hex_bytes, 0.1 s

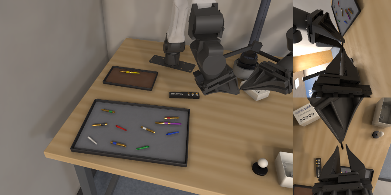R 263 466 591, 45 89 -6, 15 -14 -98, 22. L 293 460 597, -78 45 -44, 44 89 13, 3. Camera 1398, 0 64 77, 100 0 0

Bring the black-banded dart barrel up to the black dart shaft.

8037FA7FD8048037F3B5D800800800800800800FFF
